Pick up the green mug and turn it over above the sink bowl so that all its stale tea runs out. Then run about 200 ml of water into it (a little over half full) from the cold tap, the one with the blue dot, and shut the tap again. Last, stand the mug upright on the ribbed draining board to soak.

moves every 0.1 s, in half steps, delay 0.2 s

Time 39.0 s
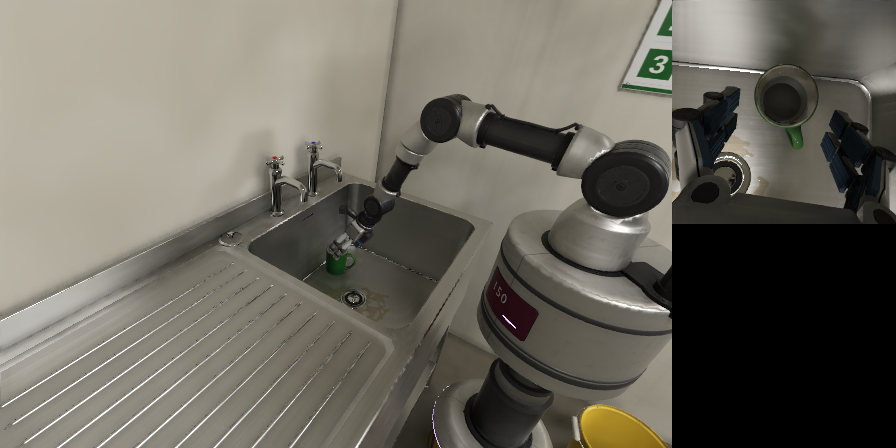C532 R517677498466588532568500573098e567547452

R490526510
R482546516
R476558522
R475568523
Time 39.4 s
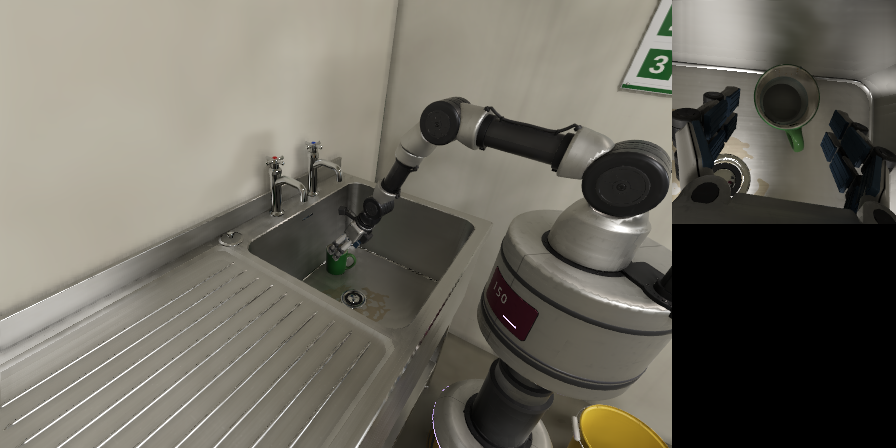C532 R516679498466588532568500574098e567550452

R475566523
R480552520
R485536513
R493518507
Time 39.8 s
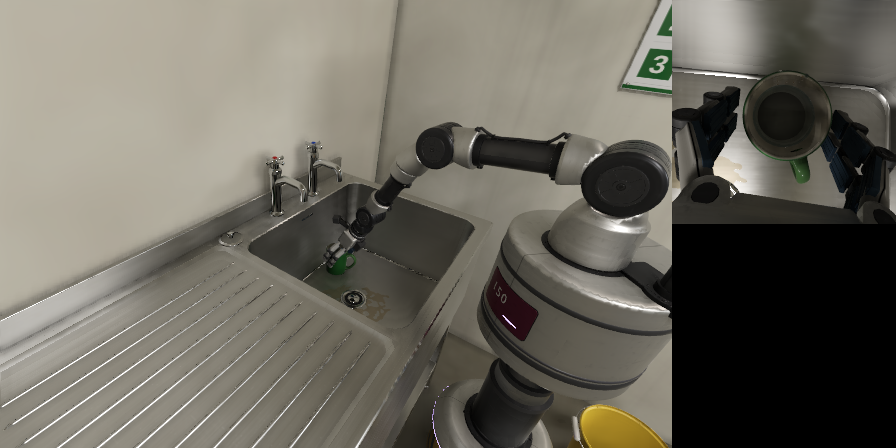C532 R512691503466589531568500574098e568566451

R497508502
hold
R500500500500500500460
R500500500500500500460
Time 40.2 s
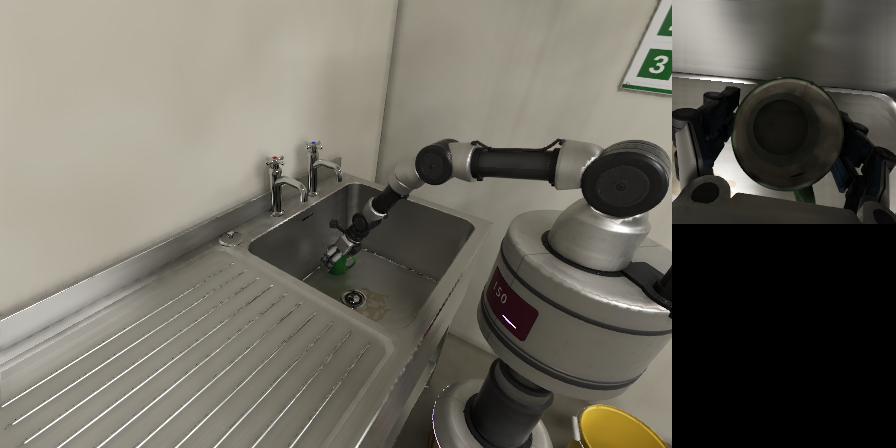C532 R510695504466588532568500574098e569573450

R500500500500500500460
R500500500500500500460
R500500500500500500460
R500500500500500500460
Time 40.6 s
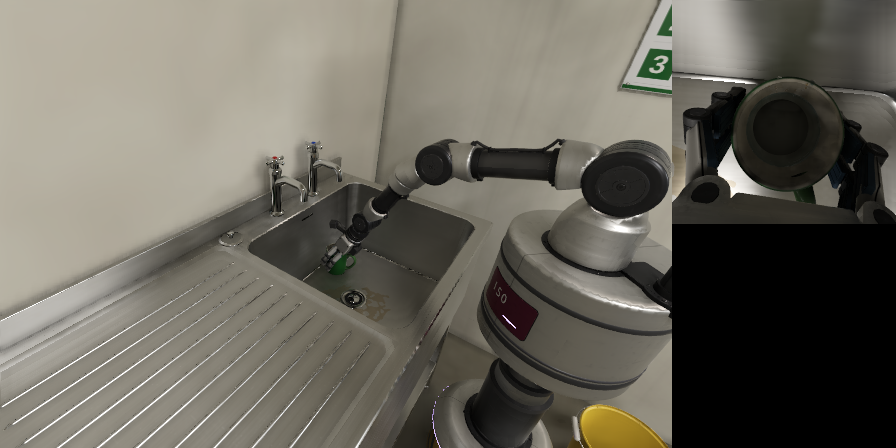C532 R510696504466588532568500573085e569573450

R500500500500500500490
R500500500500500500490
R500500500500500500490
hold
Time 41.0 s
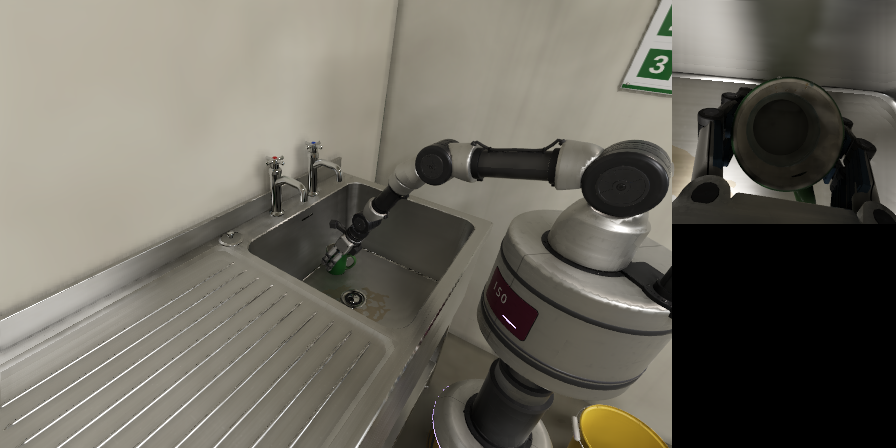C532 R510696504466588532568500573076e569573450

hold
hold
hold
R502484496
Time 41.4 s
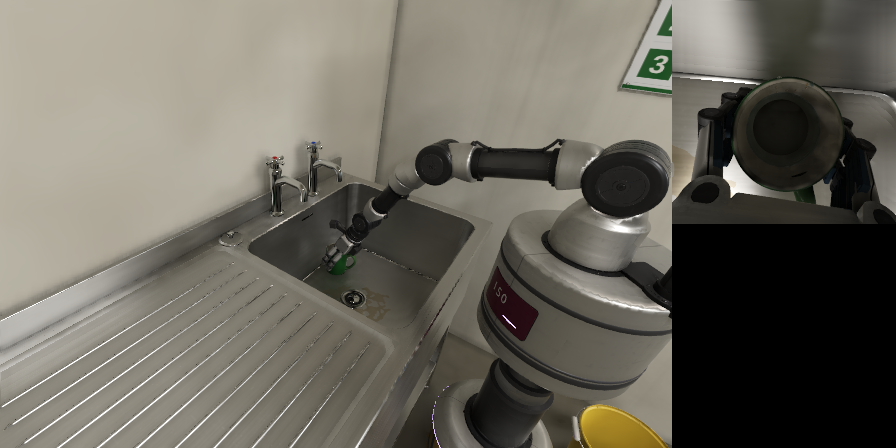C532 R510696504466588532568500574076e569573450

R503466490
R504436482500498500500
R510414470500496500500
R515402452500494500500
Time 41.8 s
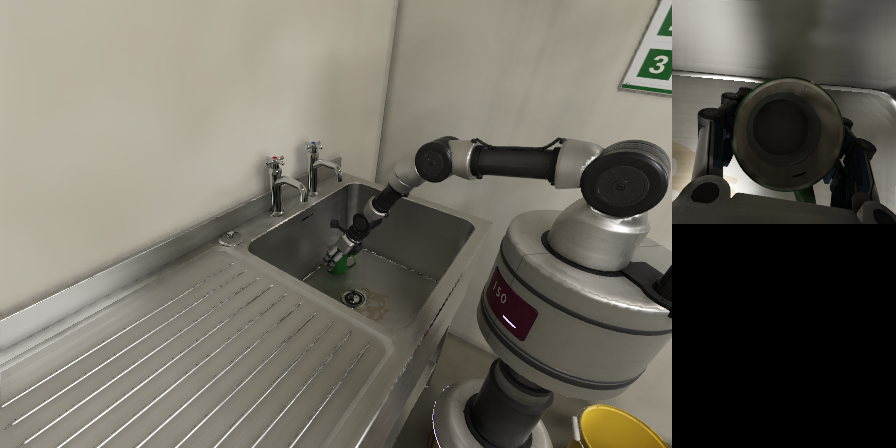C532 R510694504465588532568500574075e568570451

R515396435500492500500
R516394424499492498500
R516394419499492498500
R514398418499490498500
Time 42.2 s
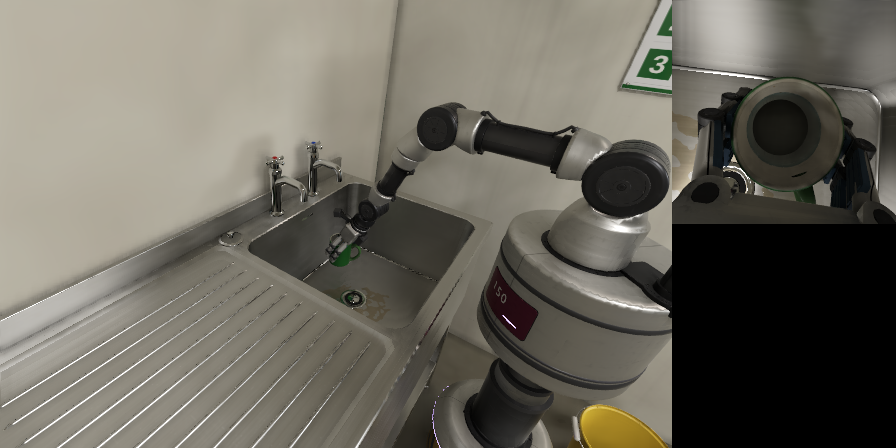C532 R513677496464588531565500576075e566549450

R512400417500488500500
R506400416500486500500
R501400413500486500500
R493402411499484498500
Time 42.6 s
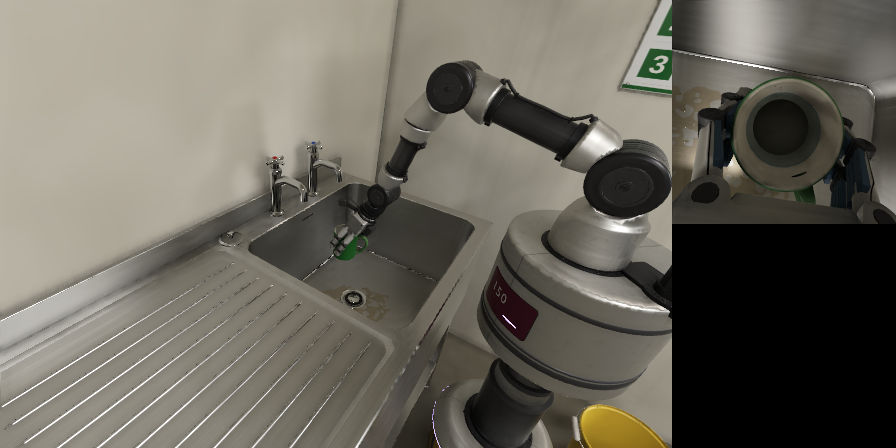C532 R515658481463588529561500580075e565526443

R486404409499482498500
R479406409498482501500
R473408408498480501500
R465412407500480500500
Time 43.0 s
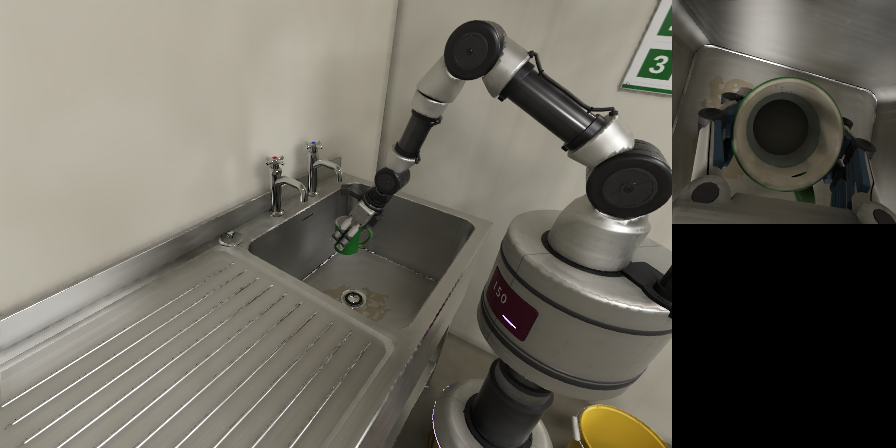C532 R515640464460588525552500585075e568508432

R456416406500478500500
R451424402500476500500
R450430398500476500500
R447438393500476500500
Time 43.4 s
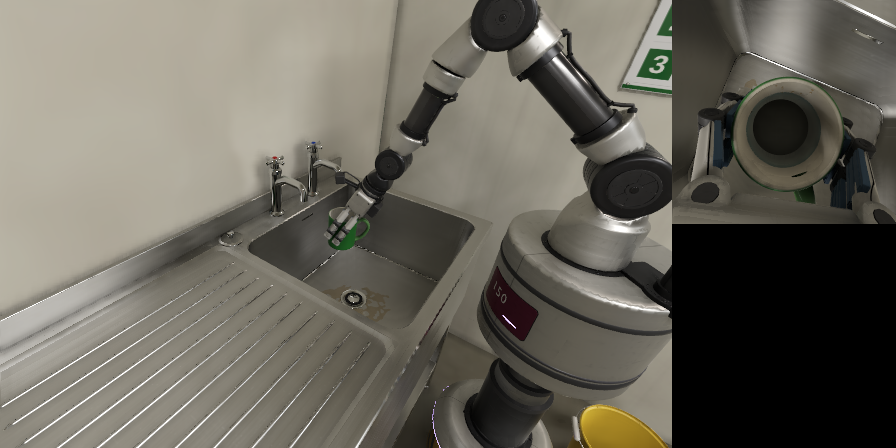C532 R509624448457588519541500591075e571495419

R443448388500476500500
R439460386500474500500
R437470383500474500500
R437480380498474501500
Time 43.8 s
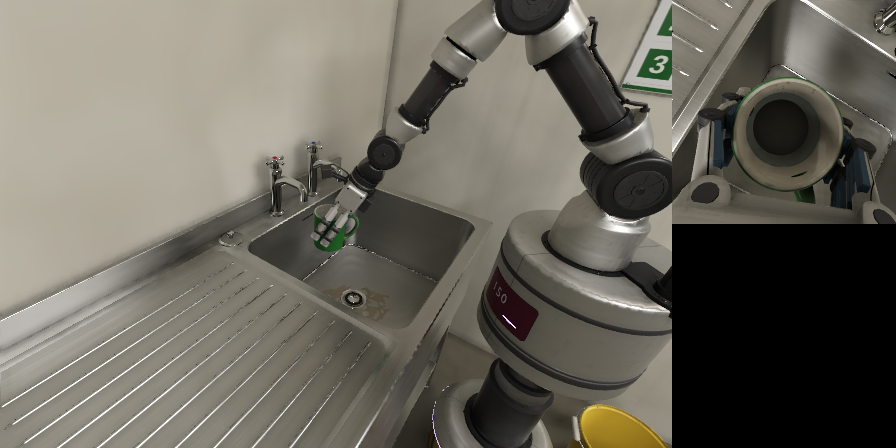C532 R499613429455589512527500596075e574489408

R437488380498476501500
R439494381500476503500
R437500383501476502500
R440506383500478500500
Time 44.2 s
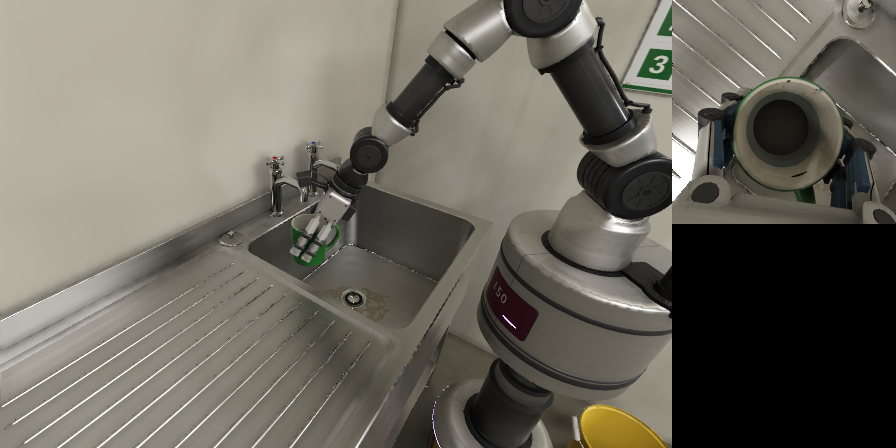C532 R488610408454589505511500599075e571490399

R439514386500480500500
R448536404498482501500
R461556427500486503500
R478564456498492501500
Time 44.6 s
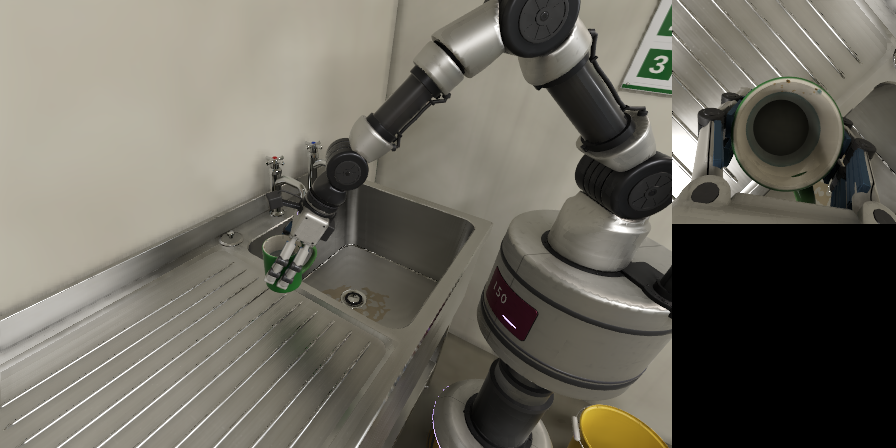C532 R476611386454589499497500600075e565496389

R489556478
R495540494
R502530499
R500514500
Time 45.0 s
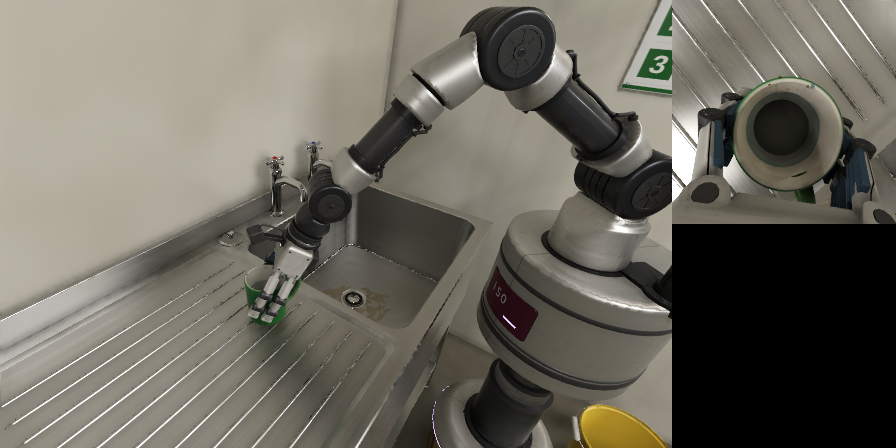C532 R470622376454589496491500600075e558506385

hold
hold
hold
R500500500500500500530
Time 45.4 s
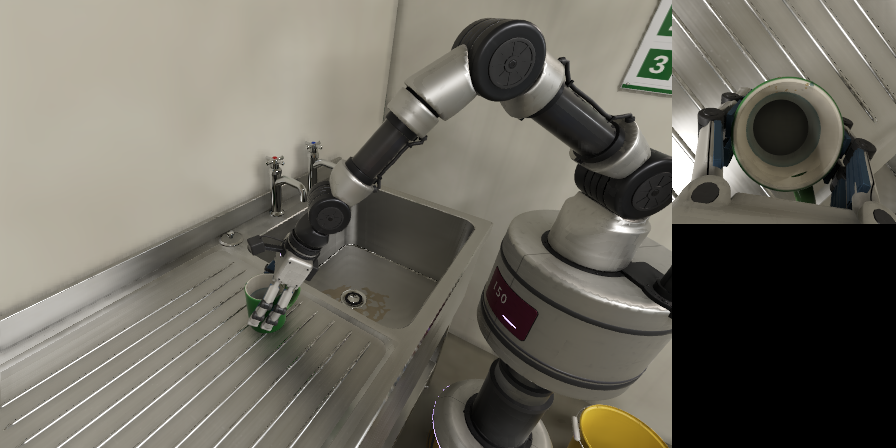C532 R470626376453588495491500600075e556509384

hold
hold
hold
hold
